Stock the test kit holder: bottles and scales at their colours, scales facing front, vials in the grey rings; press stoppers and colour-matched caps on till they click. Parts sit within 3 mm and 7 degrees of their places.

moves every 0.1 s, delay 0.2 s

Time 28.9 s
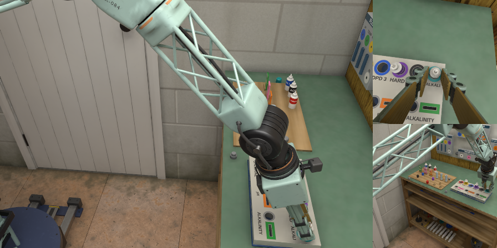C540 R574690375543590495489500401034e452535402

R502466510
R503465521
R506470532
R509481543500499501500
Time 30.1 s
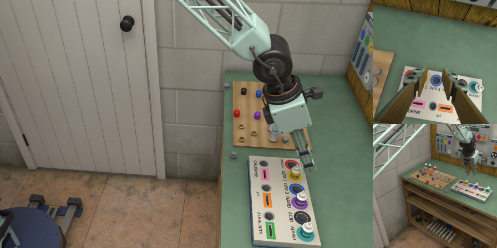C540 R582670418542591498495500400040e451523428

R510500553500496500500
R511499554501496500500
R510500553501496500500
R510501553501496499500
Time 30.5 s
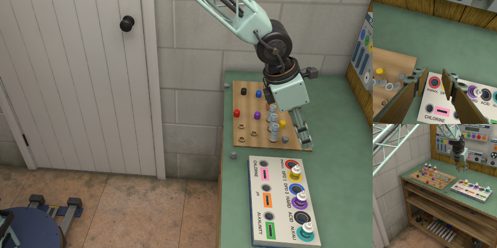C540 R587670442542591500501499400040e453527442

R510501554501495499500
R510499554501496499500
R511499553501496499500
R511501554501496499500
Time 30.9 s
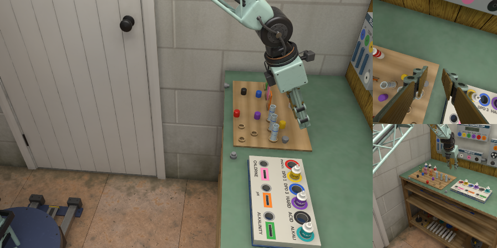C540 R591670466542591502507499400040e455532454

R511501553501496499500
R510501554500497499500
R510502553500497499500
R510504552
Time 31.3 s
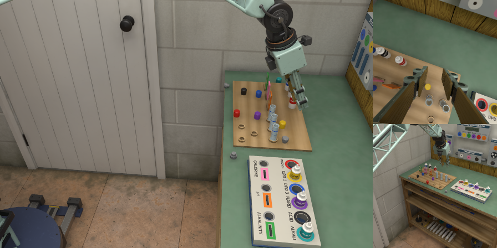C540 R595670489542591505512500401040e456540467

R510506548501498499500
R508510538
R506511526
R504510514
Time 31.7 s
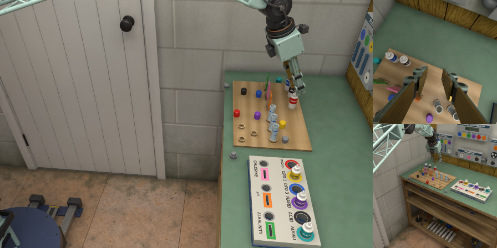C540 R599671512541591505515499401040e458553480

R502508506
hold
R500501500
hold
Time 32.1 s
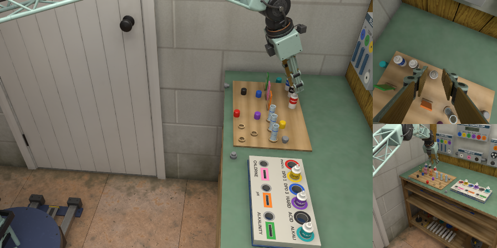C540 R601676520541591506516499401040e459561484

hold
R500504500
R500509500
R501517500
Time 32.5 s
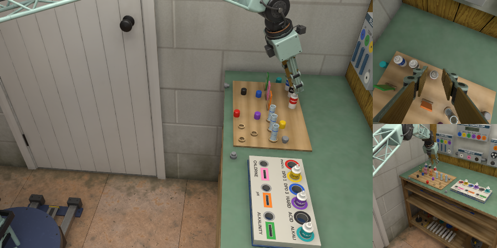C540 R601676520542591506516500401040e458560484

R500521500
R500522500
R500516500
R500511500
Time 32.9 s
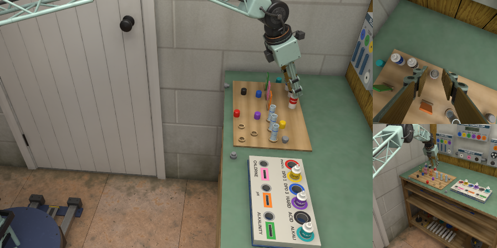C540 R601682520541591506516500401040e459565484

R500508500
R500505500
R500502500
hold
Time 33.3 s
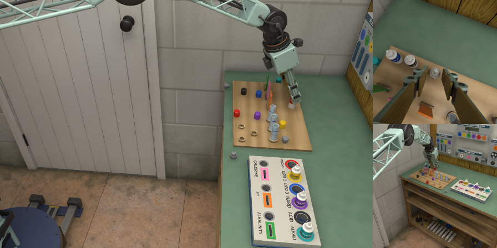C540 R601688520542591506516500401040e460569484

hold
R500500500500500500483
hold
hold
hold
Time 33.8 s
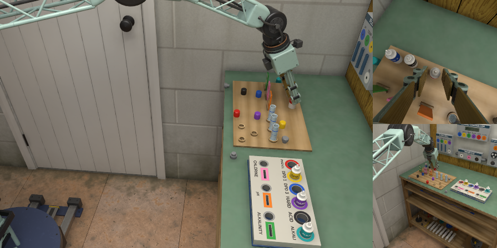C540 R601689520542591507516500401040e460569484

hold
hold
R500497500
R500491499
R498485492
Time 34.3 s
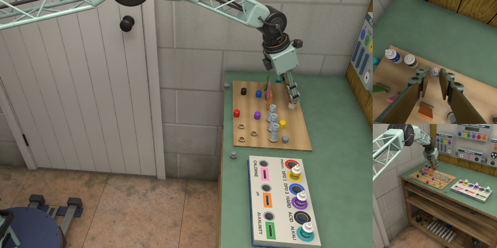C540 R601689520542591507516500401027e460569484

R495481482500501500500
R492483469501503500500
R488486457500506501500
R487492450500508502500
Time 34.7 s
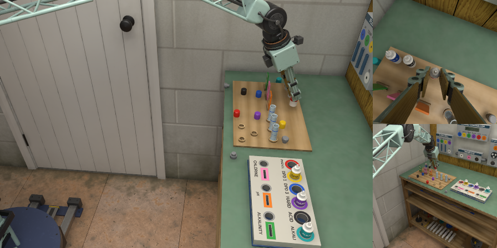C540 R600683516543590506515499401027e459561482

R486495448500510502500
R487498447499512501500
R486499447499513501500
R486500448499514502500
